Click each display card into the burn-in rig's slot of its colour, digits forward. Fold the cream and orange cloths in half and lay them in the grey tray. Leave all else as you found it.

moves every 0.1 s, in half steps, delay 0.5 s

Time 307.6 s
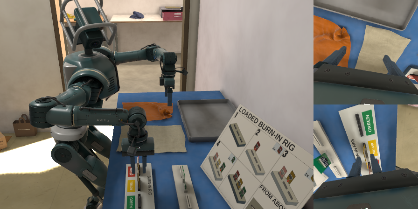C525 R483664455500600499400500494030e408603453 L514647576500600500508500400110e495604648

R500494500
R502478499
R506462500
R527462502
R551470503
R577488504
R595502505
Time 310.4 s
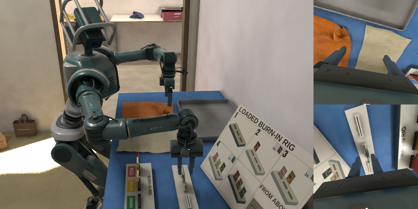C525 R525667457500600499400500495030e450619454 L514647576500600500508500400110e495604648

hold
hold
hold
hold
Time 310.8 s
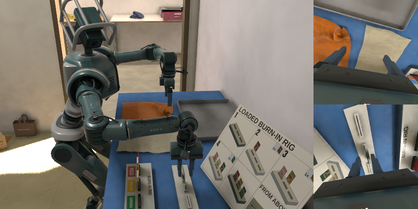C525 R525669457500600499400500495025e450619454 L514647576500600500508500400110e495604648

hold
R500492500
R500480500
R494464500
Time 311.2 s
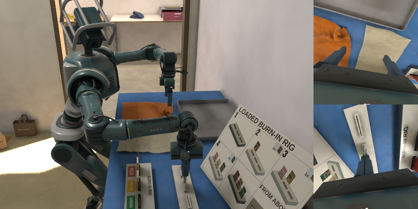C525 R525669457500600499400500495000e450619454 L514647576500600500508500400110e495604648

R484454498
R464452491
R446458483
R431470467
R424484451
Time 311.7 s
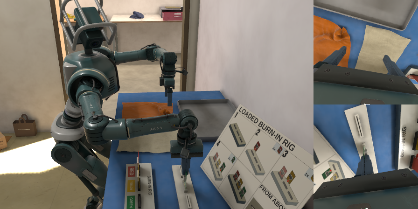C525 R525666457500600499400500495000e450619454 L514647576500600500508500400110e495604648

R423494436501498502500
R426498433
R428500434
R429500440
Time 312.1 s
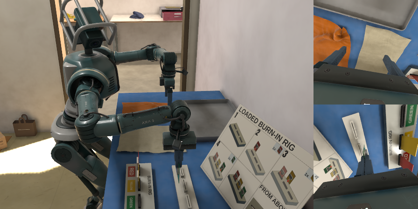C525 R516657455501600499400501495000e444616452 L514647576500600500508500400110e495604648

R431502457e436484506
R436502474
R454502488
R470502495
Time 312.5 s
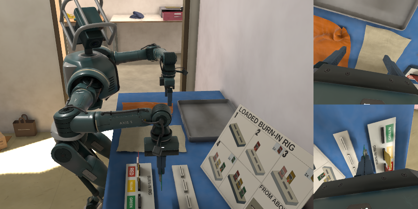C525 R501655442500600500400500494000e428610450 L514647576500600500508500400110e495604648

R487502499
hold
hold
R500498500
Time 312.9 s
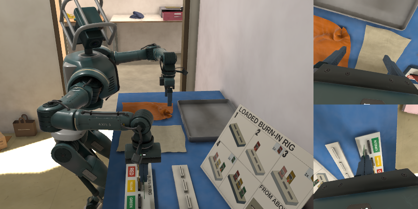C525 R487656434500600500400500494000e415605452 L514647576500600500508500400110e495604648

R500500500
R500508500
R499516498
R499524498
R497526499
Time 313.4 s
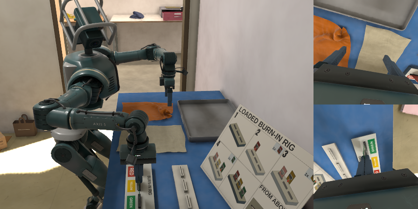C525 R484656433500600500400500494000e411604452 L514647576500600500508500400110e495604648

R500524500
R500518500
R500514500
R500510500
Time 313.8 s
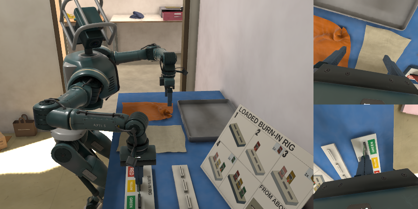C525 R484658433500600500400500494000e411604452 L514647576500600500508500400110e495604648

R500506500499500498500
hold
hold
hold
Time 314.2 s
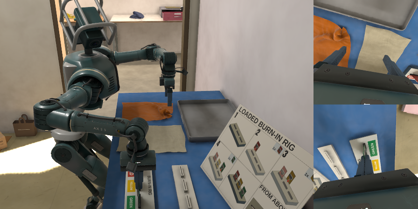C525 R484663433500600500400500494000e411604452 L514647576500600500508500400110e495604648

R500508500
R500516500
R500520500
R500526500
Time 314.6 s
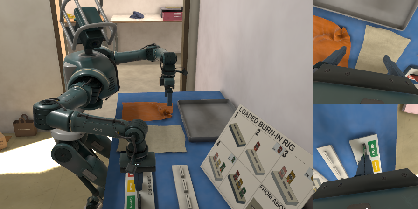C525 R484664433501600500400501494000e411604452 L514647576500600500508500400110e495604648

R501526497
hold
hold
R499512498
R499500498
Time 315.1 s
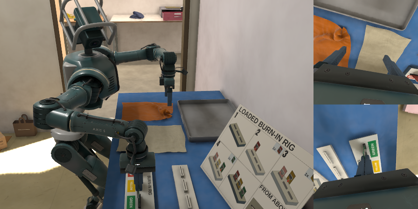C525 R484665433501600499400501494000e411604452 L514647576501600500508499400110e495604648

R500498500
hold
hold
hold
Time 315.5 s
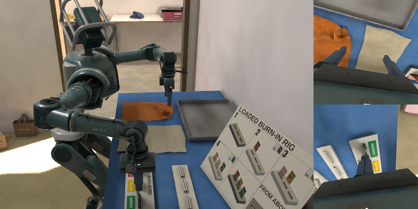C525 R484665433501600500400501494000e411604452 L514647577501600499508499400110e495604648

R499498498500500500530 L498502501500498500460
L497504499500494500460
R500500500 L496506500500488500460
L493508499500484500460
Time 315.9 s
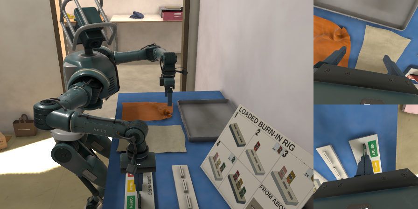C525 R484665433500600500400500494000e411604452 L514647576500600500508500400110e495604648

R500496500 L489510500500480500460
R500486500500498500500 L487512499500476500463
R500466504500494500500 L487514499500470500500
R500450511500488500510 L486516497500466500500
